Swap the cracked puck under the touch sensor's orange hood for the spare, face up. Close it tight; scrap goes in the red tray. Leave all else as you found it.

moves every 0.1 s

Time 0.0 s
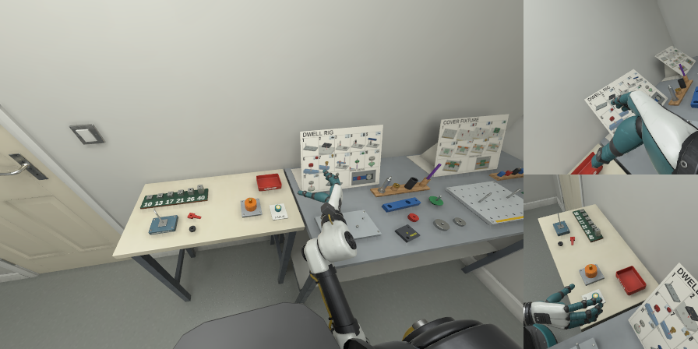C542 R545608355455526586580469551096t515488623i521606624m504606625r487607622l472604602e556635229 E488542

R499499500
Rm500498500
Ri498500500m500481499r500489501l500498501
Ri496500500m500456485r500458494l502476507
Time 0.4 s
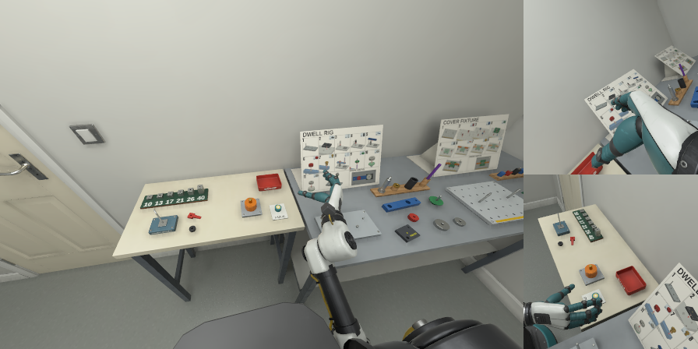C542 R546608355455526586580469551096t515488623i520606624m504595625r487601622l472603603e556635229 E488542

Ri495500500m502444462r502436467l506446496
Ri496500500m502457456r503447447l507438468
Rm502480467r502475452l504460454
hold
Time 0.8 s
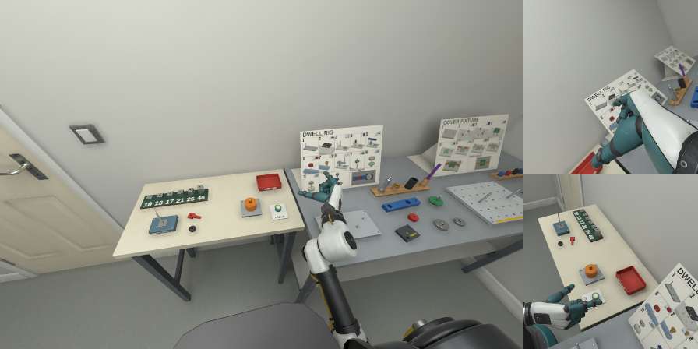C542 R546608355455526586580469551072t515488623i516605624m506544582r490539574l478538578e556635229 E488542

Rm500498493l501500485
Rm500500495r500500498l501500497
R498495500l501500498
R498488500e501491501
